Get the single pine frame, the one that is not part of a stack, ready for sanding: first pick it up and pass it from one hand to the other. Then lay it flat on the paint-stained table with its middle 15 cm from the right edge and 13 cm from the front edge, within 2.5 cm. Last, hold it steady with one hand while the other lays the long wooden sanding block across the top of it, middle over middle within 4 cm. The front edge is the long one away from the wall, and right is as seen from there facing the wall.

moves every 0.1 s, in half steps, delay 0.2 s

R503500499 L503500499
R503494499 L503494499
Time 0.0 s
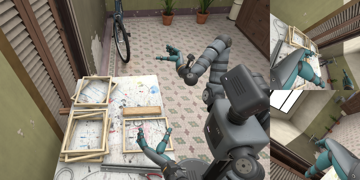C546 R535637447417500556556497583096t515488623i521606624m504606625r487607622l472604602e605620440 L516656341516496599594471483096t515512623i521394624m504394625r487393622l472396602e556713277

R503480499e498482499 L503480499e499482502
R503464499e498464499 L503464499e499464502
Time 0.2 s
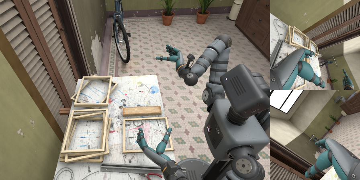C546 R535636447417501556556496583096t515488623i521606624m504606625r487607622l472604602e605620440 L516656341516495599594471483096t515512623i521394624m504394625r487393622l472396602e556713277

R504452500e498458499 L503454499e497454501
R504450502e500458500 L502452501e496454500
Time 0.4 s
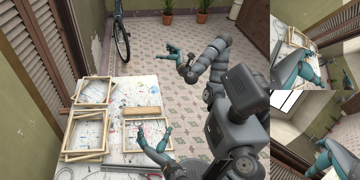C546 R535632446417500556556497583096t515488623i521606624m504606625r487607622l472604602e605617440 L516652341516496599594471483096t515512623i521394624m504394625r487393622l472396602e556709277

R502454501e498458499 L502454501e498454499
R503460499e496458498 L503458499e500460500
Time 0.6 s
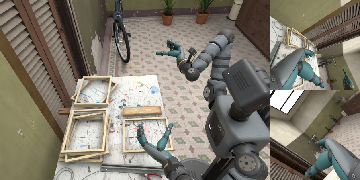C546 R535626447417500556556497583096t515488623i521606624m504606625r487607622l472604602e606612440 L516646341516496599594471483096t515512623i521394624m504394625r487393622l472396602e555703277

R503470499e491458500 L503470499e505470503
R503486499e489470499 L503486499e508484502
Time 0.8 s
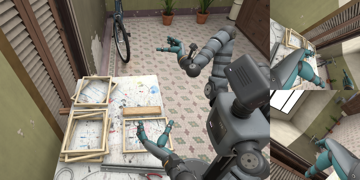C546 R535621447417500556556497583096t515488623i521606624m504606625r487607622l472604602e606607440 L516641341516496599594471483096t515512623i521394624m504394625r487393622l472396602e555699277

hold
hold
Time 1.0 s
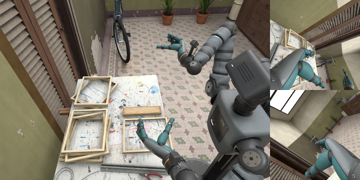C546 R535620447417500556556497583096t515488623i521606624m504606625r487607622l472604602e605604440 L516640341516496599594471483096t515512623i521394624m504394625r487393622l472396602e556697277

hold
hold
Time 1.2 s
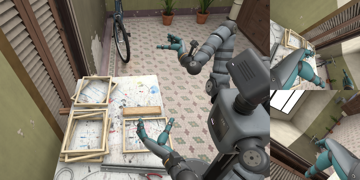C546 R535620447417501556556496583096t515488623i521606624m504606625r487607622l472604602e605604440 L516640341516496599594471483096t515512623i521394624m504394625r487393622l472396602e556697277

hold
Lr500501500
Li501500500m501500500r500518501l500505503
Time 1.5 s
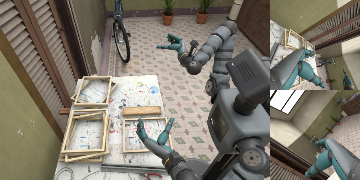C546 R535620447417500556556497583096t515488623i521606624m504606625r487607622l472604602e605604440 L516640341516496599594471483096t515512623i521394624m504394625r487393622l472396602e556697277

Li502500500r501547490l503533506
Li502500500m502500500r502561461l507560489
Lr502542450l507555459
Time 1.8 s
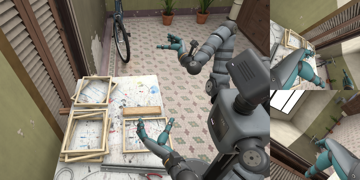C546 R535620447417500556556497583096t515488623i521606624m504606625r487607622l472604602e605604440 L516640341516496599594471483096t515512623i522395624m505394625r488406623l472400605e556697277

Lr501515459l502527455
Lr501502482l501504474
